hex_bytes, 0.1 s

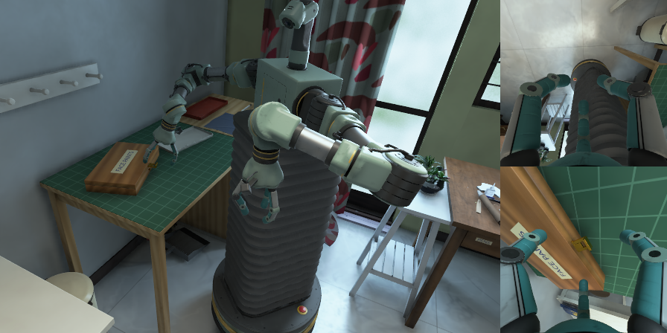R -338 726 1247, -34 94 1, 45 17 -88, 118, tips 0 -68 147, 58 34 147, -58 33 147. L 65 512 651, 0 100 0, -100 0 -5, 48, tips 0 32 146, 28 -16 147, -28 -16 147. Base. Camera 817, 4 51 86, 100 -8 0

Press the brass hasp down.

8028018077F68138003768008008007F37FA800800800800800800800800800800A8E800800800800800800800800800800800800
